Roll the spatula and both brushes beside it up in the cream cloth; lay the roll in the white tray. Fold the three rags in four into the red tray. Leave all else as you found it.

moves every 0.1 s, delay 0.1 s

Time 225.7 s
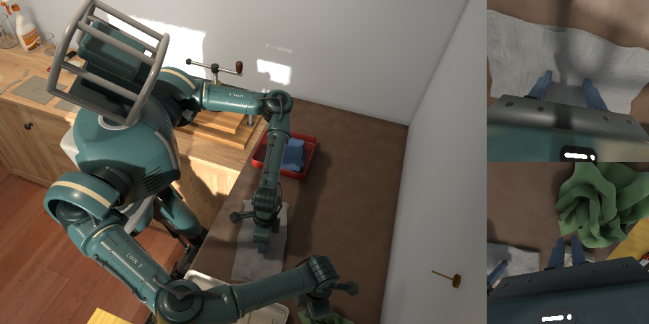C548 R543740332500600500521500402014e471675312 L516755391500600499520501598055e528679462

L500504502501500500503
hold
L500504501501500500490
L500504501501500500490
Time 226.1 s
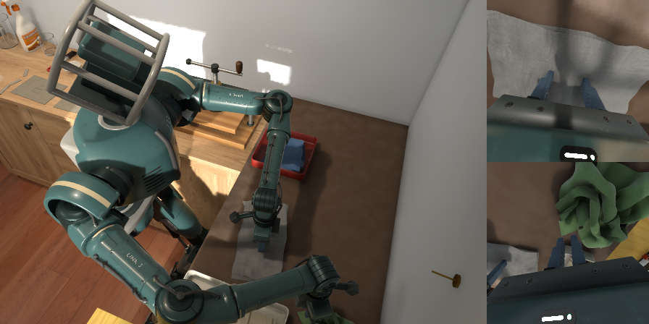C548 R543740332500600500521500402014e471675312 L516755391500600499520501598053e528679462

L500504502501500500490
L500504502
L500504502501500500490
L500504502501500500490
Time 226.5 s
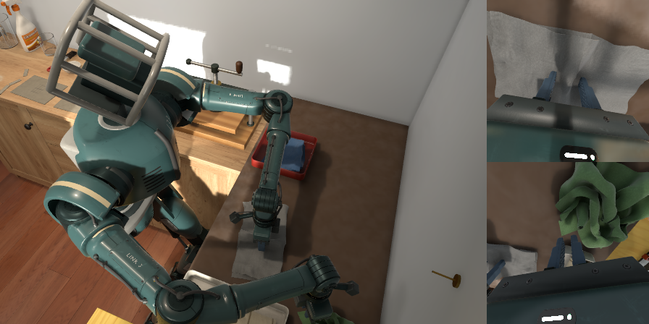C548 R543740332500600500521500402014e471675312 L516755391500600499520501598039e528679462

L500504502501500500503
hold
L500504501501500500490
L500504501501500500490
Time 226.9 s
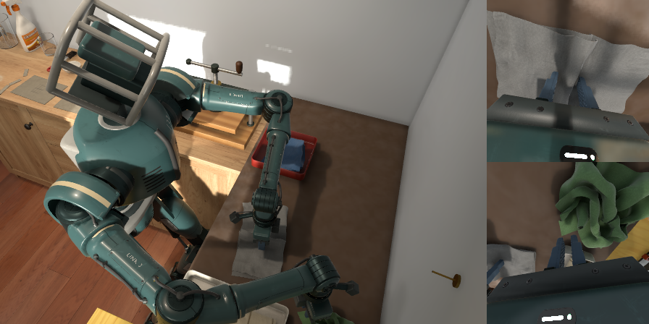C548 R543740332500600500521500402014e471675312 L516755391500600499520501598033e528679462

hold
hold
L500504502501499500490
L500504502501499500490e500497499
